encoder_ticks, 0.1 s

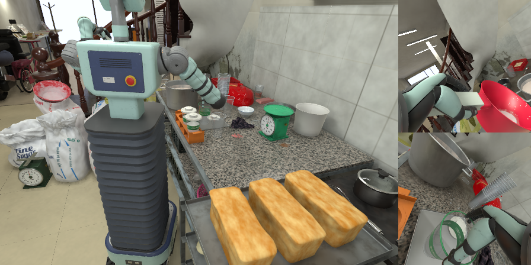R joints 15 43 -17 97 45 -78 61, 485 -354 151, 0 0 -100, 97 -23 0, 81, tips 12 -12 103, 18 90 104, 3 85 106. L joints 51 21 26 112 73 -127 54, 538 300 543, 43 -28 -86, -90 -5 -44, 27, tips 13 -18 105, 17 -57 105, 3 -58 105. Torso joints 373. Base. Camera -1030 -417 731, 88 6 -47, 8 -100 3
2215,2533,1851,3154,2555,1159,2746,81,12,-12,103,18,90,104,3,85,106,2623,2286,2342,3319,2883,600,2662,27,13,-18,105,17,-57,105,3,-58,105,373,0,0,2048

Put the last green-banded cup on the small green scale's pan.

2222,2554,1877,3197,2603,1094,2772,71,13,5,107,18,79,108,3,81,106,2623,2287,2343,3321,2885,599,2664,12,15,-37,100,17,-45,102,4,-52,103,373,0,0,2048
